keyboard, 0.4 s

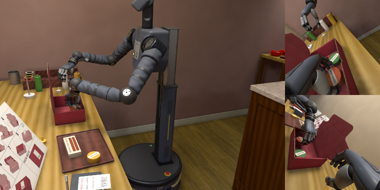R -525 547 1612, -13 93 -35, -32 -38 -87, 36, tips 15 21 124, 21 72 126, 4 73 126, -13 73 121, -27 75 109. L -406 641 1376, -3 100 5, 52 5 -85, 54, tips 15 -11 124, 21 -80 126, 4 -80 125, -12 -73 122, -28 -75 109. Base. Camera 1480, 1 37 93, 100 -2 0

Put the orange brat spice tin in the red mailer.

L> f23 s1 x1 thumb 0 15 2 index 1 -9 1 middle 0 -7 1 ring 0 -1 0 little 0 -1 0
